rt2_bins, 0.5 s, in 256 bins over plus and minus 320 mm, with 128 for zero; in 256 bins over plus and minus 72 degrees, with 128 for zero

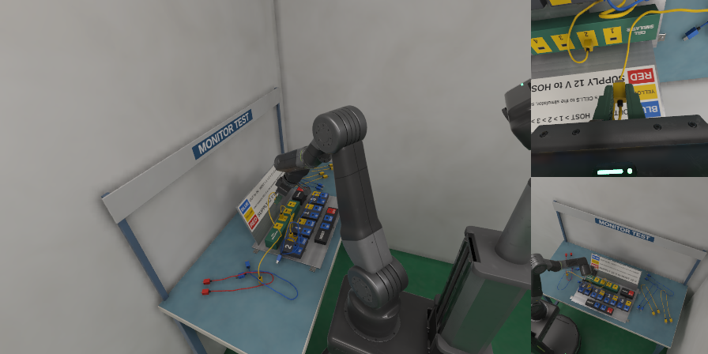R 504 -294 230, 50 1 -87, 2 100 3, 17. Base. Camera 67 501 920, 44 -73 -52, -89 -45 -13

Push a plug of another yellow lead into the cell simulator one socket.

0 136 126 84 127 128 129 255 128 128 128
